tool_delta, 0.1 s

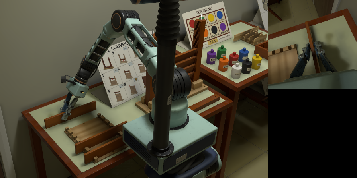R -329 1128 1493, -45 84 -31, -57 0 82, 19. Base. Camera 1169, 0 55 84, 100 -1 0

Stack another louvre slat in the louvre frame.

R500500500500500500482 B500500500
